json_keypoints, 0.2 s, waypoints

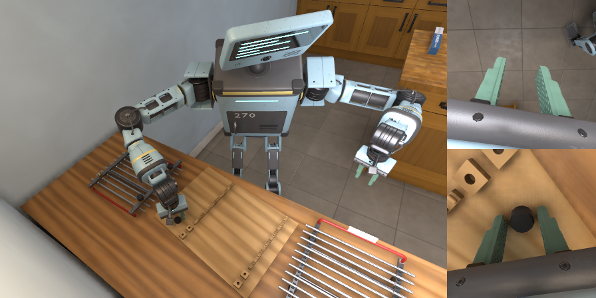R 513 -319 824, 0 0 -100, 45 -89 0, 38. L 396 398 985, -1 -1 -100, -66 -75 1, 38. Base. Camera 1006 -7 1754, -69 -12 -71, -10 99 -8
{"right": {"points": [512.7, -319.1, 944.0, 500.0, -293.1, 824.0, 526.1, -344.8, 824.0]}, "left": {"points": [396.2, 398.9, 1104.7, 376.6, 376.4, 985.0, 414.6, 420.1, 984.5]}, "base": [0.0, 0.0, 0.000]}

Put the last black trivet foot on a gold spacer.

{"right": {"points": [512.7, -319.1, 944.2, 508.6, -310.1, 824.2, 517.6, -327.9, 824.2]}, "left": {"points": [396.9, 399.3, 1104.2, 377.2, 376.8, 984.5, 415.3, 420.6, 984.0]}, "base": [-0.1, -0.3, 0.000]}
